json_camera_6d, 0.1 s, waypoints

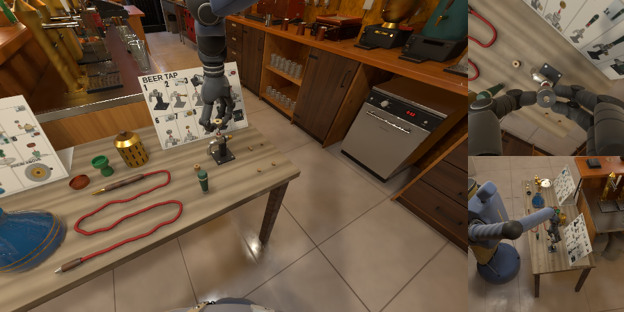R -56 -111 638, 0 70 71, 51 -61 60, 23, tips 0 -25 158, 15 22 161, -15 19 160. Head 2 45. Camera 538, 0 -71 -71
{"arm": {"position": [-0.056, -0.111, 0.638], "rotation": [-0.859, -0.364, 0.361, 0.513, -0.612, 0.602], "gripper": 0.023, "thumb": [0.000, -0.025, 0.158], "index": [0.015, 0.022, 0.161], "middle": [-0.015, 0.019, 0.160]}, "head": [0.038, 0.781]}

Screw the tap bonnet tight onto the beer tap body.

{"arm": {"position": [-0.055, -0.105, 0.645], "rotation": [-0.852, -0.366, 0.373, 0.523, -0.602, 0.603], "gripper": 0.009, "thumb": [0.000, -0.019, 0.156], "index": [0.015, 0.014, 0.157], "middle": [-0.015, 0.013, 0.158]}, "head": [0.045, 0.784]}
